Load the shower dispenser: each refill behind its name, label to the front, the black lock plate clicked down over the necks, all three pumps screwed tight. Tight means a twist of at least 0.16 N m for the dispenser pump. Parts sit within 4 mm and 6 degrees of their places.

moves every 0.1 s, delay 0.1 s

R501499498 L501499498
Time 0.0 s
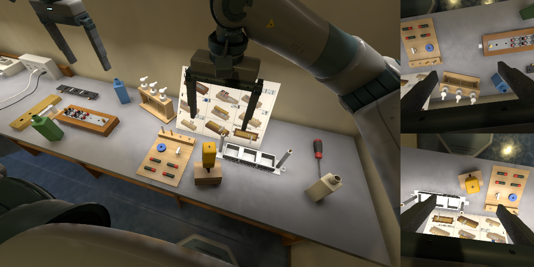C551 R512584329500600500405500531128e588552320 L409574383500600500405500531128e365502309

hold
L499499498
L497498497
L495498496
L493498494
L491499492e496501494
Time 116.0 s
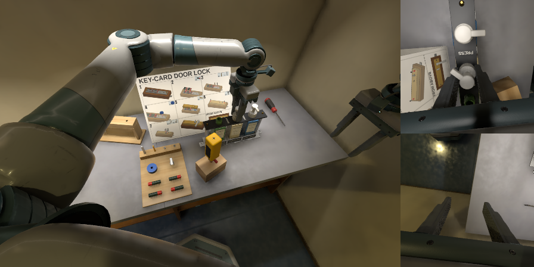C551 R615613330500600500474500597068e658550255 L538629376500600500533500406033e454554362

hold
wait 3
L499499499500500500540
hold
hold
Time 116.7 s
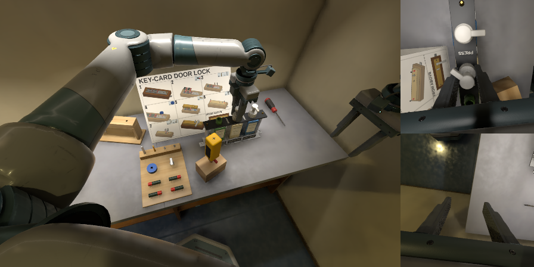C551 R615613330500600500474500597068e658550255 L538629376500600500533500406060e454554362

hold
L498499499500495500500
L498501500500475499500
L498502500500454499500
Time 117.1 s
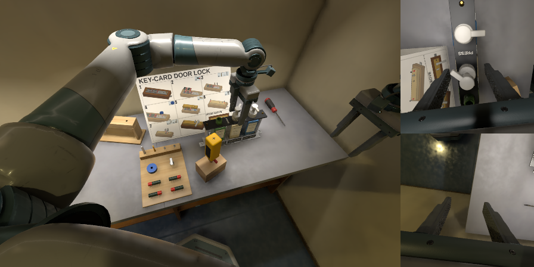C551 R615613330500600500474500597068e658550255 L538629376500600500536500407073e453554362

L498502500500439499500e501504500
L499501499500433500500
L499499499500431500500
L499499499500431500500e504500500
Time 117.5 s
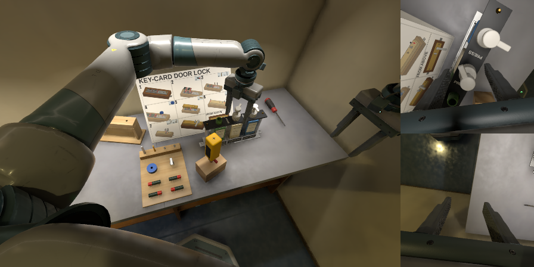C551 R615613329500600500474500597068e658550255 L538629376500600500588500452073e453555362

L499499500500431500500
L498499500500431500500
L498499499500430500500
L498499499500430500500
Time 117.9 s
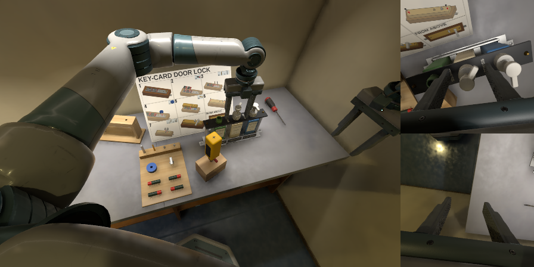C551 R615611330500600500474500597068e658550255 L537628376500600500595500531073e453554362

L499499499500431500500e504502499
L499499499500431500500
L499498499500431500500
L499500499500430500500e504501500
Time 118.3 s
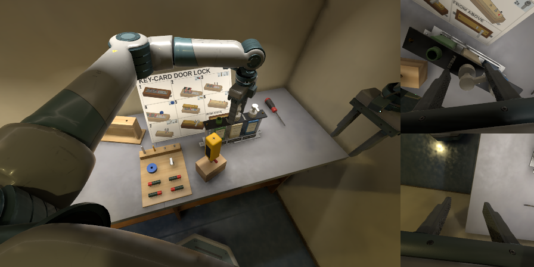C551 R615614330500600500474500597068e658551255 L537630376500600500542500591073e453557362

L499499499500430500500
L499499499500431500500
L499497499500431500500
L498498499500431500500
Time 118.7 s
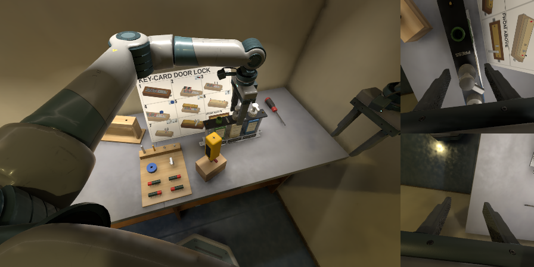C551 R615612330500600500474500597068e658550255 L538628376500600500462500593073e454555362

L498499499500431500500e501504499
L498500499500431500500
L499499499500430500500e502501500
L499500499500430500500
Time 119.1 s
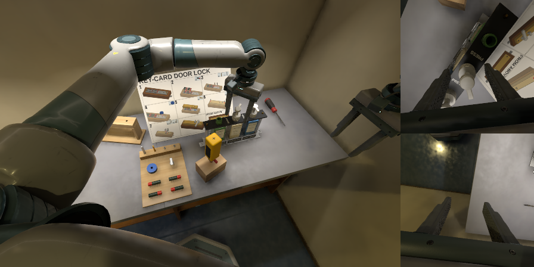C551 R615614330500600500474500597068e658551255 L537630376499600500407500536073e454558362

L499498500500430500500
L499498499500431500500
L499499499500431499500e502502500
L498500499500431499500
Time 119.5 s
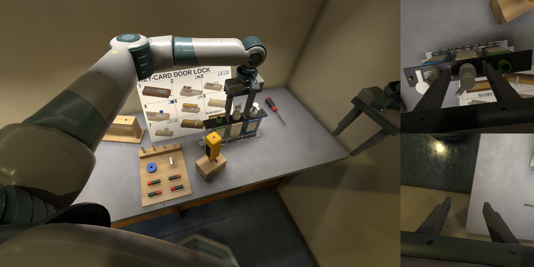C551 R615612330500600500474500597068e658550255 L537627376500600499411499455073e453556362

L498499499500431500500
L499499499500436500500
L499499499500455500500
hold
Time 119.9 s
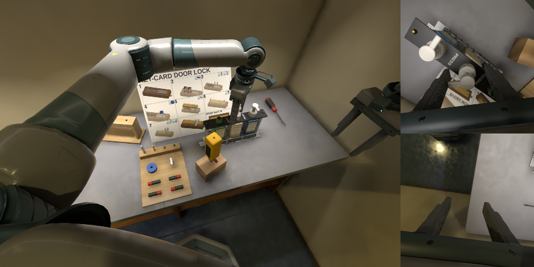C551 R615612330500600500474500597068e658550255 L538628376500600499468499405073e453558362

hold
L499499500500498500460
L499499500500500500460
L499499499500500500463
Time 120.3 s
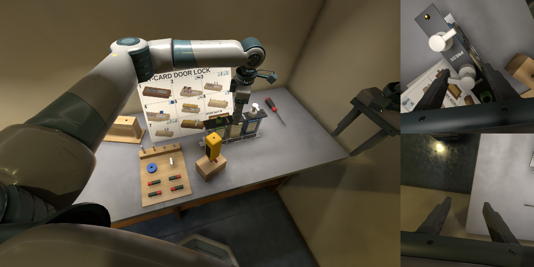C551 R615612329500600500474500597068e658550255 L538628377500600500480500402049e453558362

hold
hold
hold
L499499498502524499500e501497500
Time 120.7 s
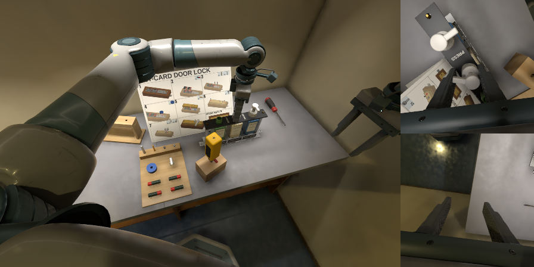C551 R615612329500600500474500597068e658550255 L537628376500600498481498402046e454558362

L499499498502547499500
L499499498502563499500
L498500499502568498500e499499500
L498500499502570498500
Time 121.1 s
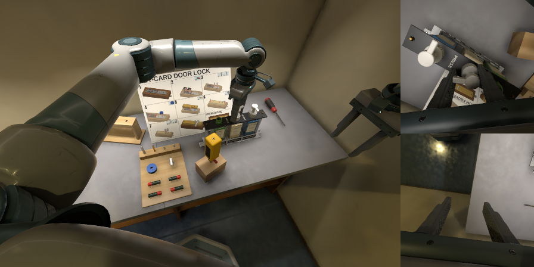C551 R615613329500600500474500597068e657550255 L538629376498600498428497431045e454558362

L497500500501571497500
L496500501501571497500e495498500
L496500502501568496500e495498501
L496499502500555496500
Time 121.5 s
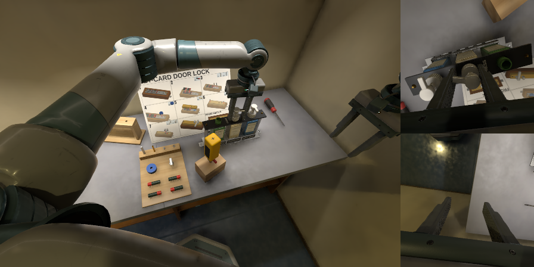C551 R615614330500600500474500597068e657551256 L537630376497600499400497506045e455557362

L497499500500541496500
L497499499499530497500
L497499499499526497500
L497499499499524498500
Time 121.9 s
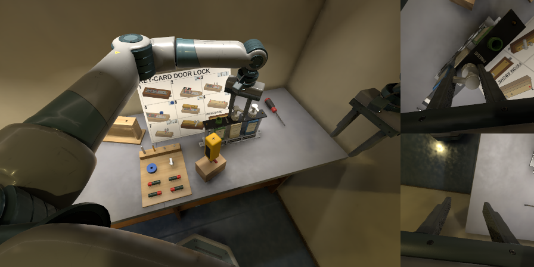C551 R615613330500600500474500597068e657550255 L537629376498600501411498546045e454556362

L497499499499526498500
L497500500498539498500e497501500
L497500500498554499500
L498500500498564499500
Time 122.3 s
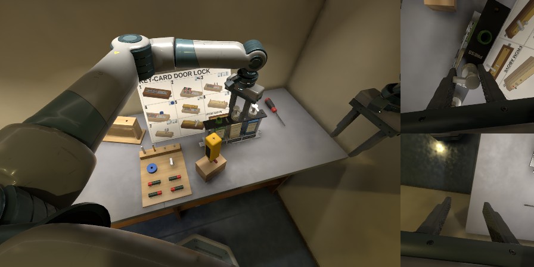C551 R615613330500600500474500597068e657550256 L537630376498600502438497579045e454556362

L499500501497566499500
L499500502497555499500e499501500
L500499502496541499500
L499499501496530500500
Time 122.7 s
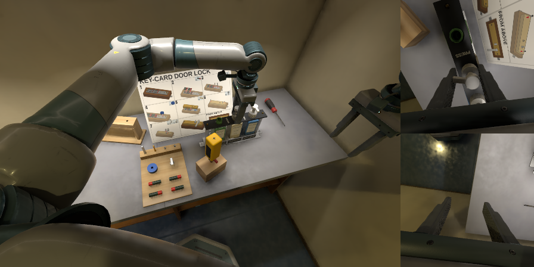C551 R615613330500600500474500597068e658550256 L538630376499600503500497600045e454556363

L498499501496525500500
L498499501497524500500
L498499501497526500500
L498499501497539501500e505498500
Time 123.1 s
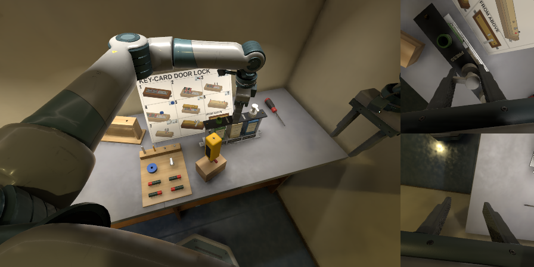C551 R615613330500600500474500597068e658550256 L538629376501600503529497596045e453556362

L498499501497554502500
L499500501498564502500
L499500500498569502500
L500500499499570502500e507499499
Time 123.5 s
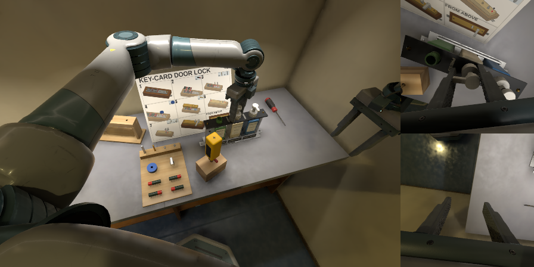C551 R616612330500600500474500597068e658550256 L537629377502600502582497557045e452555362

L501500499499568503500
L501500498499556504500
L501499497500542504500
L501499497500531504500
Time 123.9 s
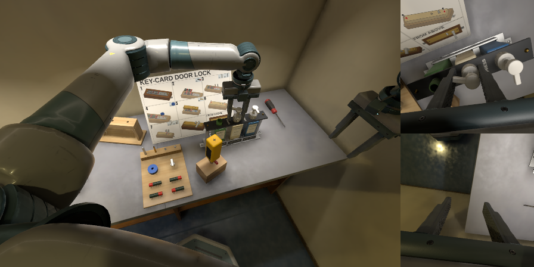C551 R616615329500600500474500597068e658551255 L538631377503600500600497493045e452557362

L501499498501526504500
L501499498501524503500
L501499498501526503500
L501499499502539502500
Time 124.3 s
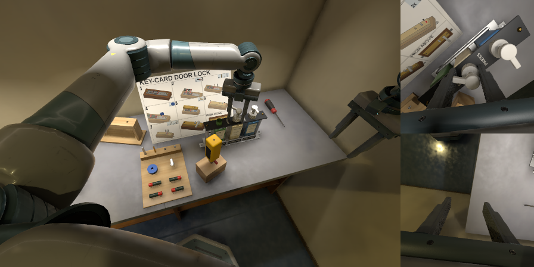C551 R616615330500600500474500597068e658551255 L537631376502600499593498464045e452557362

L501499499502554502500e510495500
L500500500502565502500
L500500499502565501500
L499500498502548501500
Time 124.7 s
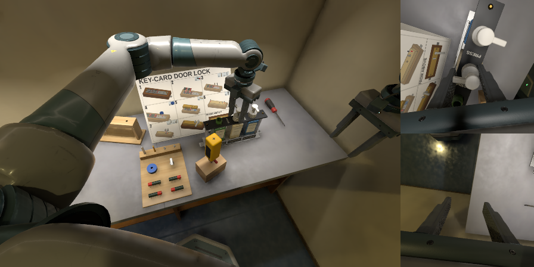C551 R615613329500600500474500597068e658550255 L538630376502600498551497414045e453555362

hold
hold
hold
hold
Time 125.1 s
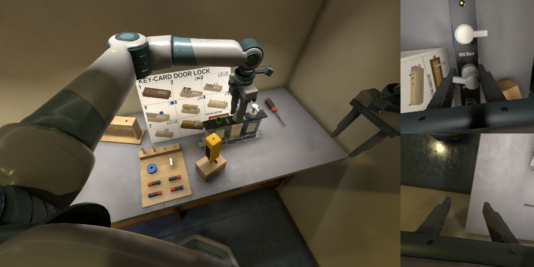C551 R615613329500600500474500597068e658550255 L538630376502600497531497405045e453555362

hold
L499499499500500500500
hold
hold
hold
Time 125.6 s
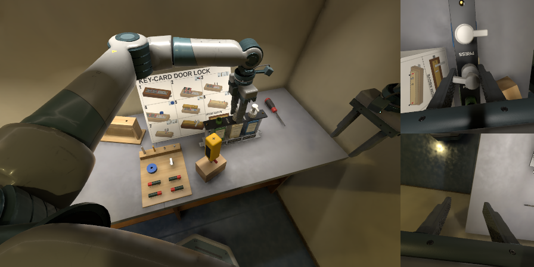C551 R615613329500600500474500597068e658550255 L538630377502600496531495405045e453556362

L499499499500500500500
hold
hold
hold
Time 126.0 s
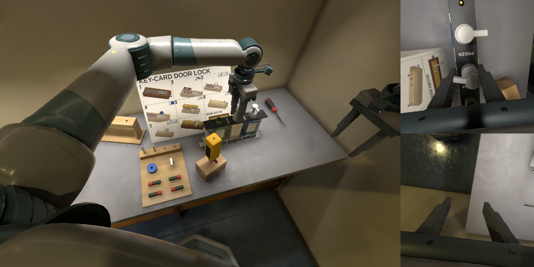C551 R615613329500600500474500597068e658550255 L538630376502600494532493405044e453556362

L498499500502500500529
hold
hold
hold
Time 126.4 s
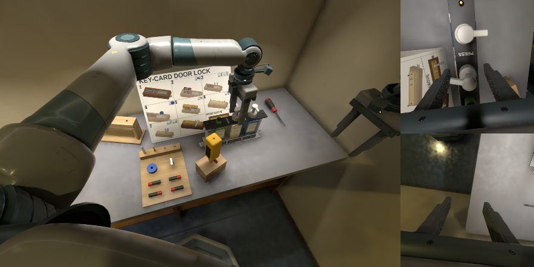C551 R615613329500600500474500597068e658550255 L538630377502600495532494405073e453556362

L499500500503497501500
L498500499505482502500
L499499498504466502500
L498498498502450502500
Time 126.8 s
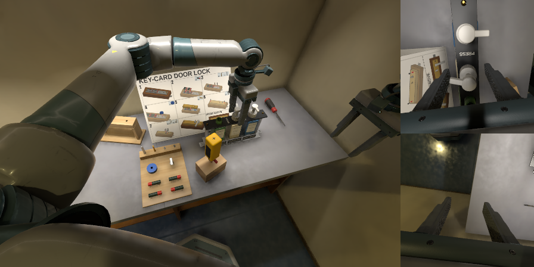C551 R615613329500600500474500597068e658550255 L538630377501600499542498409073e453555362

L498499498501440501500e504499500
L498499499500434500500
L499499499500431500500
L499499499500430500500
